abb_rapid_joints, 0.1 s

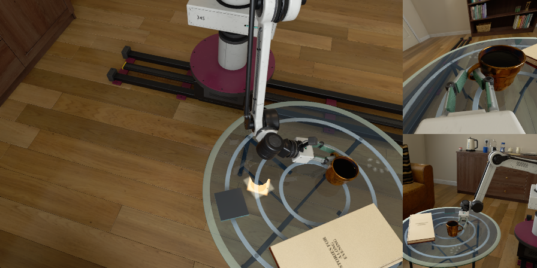R joints -24 80 162 74 84 92, 570 497 54, -29 91 -28, 95 30 0, 17. Torso joints 60. Base. Camera 1132 197 954, -49 -17 -86, -29 96 -3
MoveAbsJ [-23.7,79.5,161.8,73.6,84.2,91.7], vmax, fine, tool0;
g_MoveTo 16.6;
Set_torso [60.2];
Set_base [0.0,0.0,0.0];

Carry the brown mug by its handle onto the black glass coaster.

g_MoveTo 0.0;
Set_base [0.0,0.2,0.0];
